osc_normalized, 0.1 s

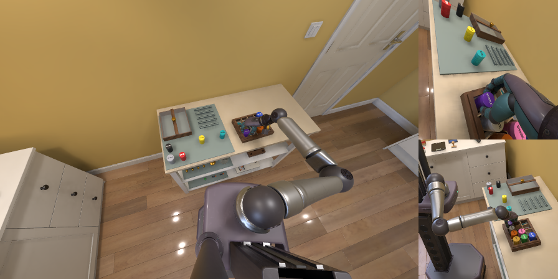R 530 -67 57, -1 2 -100, 44 90 1, 28, tips 15 25 124, 24 68 125, 5 68 124, -10 43 56, -22 42 51. Base. Camera 10 155 811, 51 2 -86, 4 -100 0

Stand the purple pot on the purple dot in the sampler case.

[0.000, 0.000, 0.000, 0.000, 0.000, 0.000, 0.68, -0.003, -0.054, 0.013, 0.006, 0.035, 0.007, -0.002, 0.029, 0.007, 0.000, 0.000, 0.000, 0.000, 0.000, 0.000, 0.000, 0.000, 0.000]
